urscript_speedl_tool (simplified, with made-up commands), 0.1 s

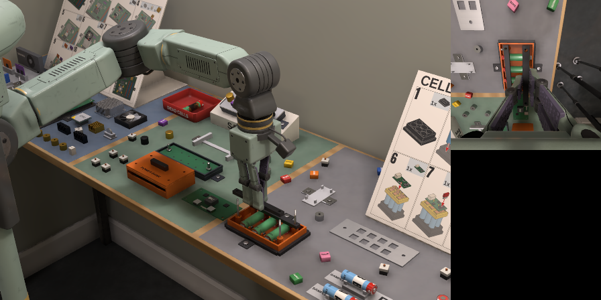R 24 762 1178, 0 100 0, -71 0 -71, 11. Base. Camera 856, -2 49 87, 100 5 0

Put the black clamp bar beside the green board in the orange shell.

speedl(in_tool([-0.001, 0.001, 0.039, 0.00, 0.00, 0.00]), a=5)
rq_move(254)
set_base([0.000, 0.000, 0.00])
